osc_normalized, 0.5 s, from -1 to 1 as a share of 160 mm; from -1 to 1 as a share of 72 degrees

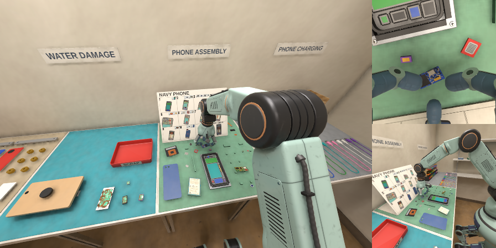R 526 12 26, -1 1 -100, 68 73 0, 30, tips 0 -24 132, 20 11 132, -20 11 132. Base. Camera 64 196 576, 76 -12 -64, -16 -99 0

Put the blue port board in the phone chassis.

[0.004, -0.008, -0.064, -0.002, 0.000, -0.022, 0.55, 0.000, 0.000, 0.000, 0.000, 0.000, 0.000, 0.000, 0.000, 0.000, 0.000, 0.000, 0.000]
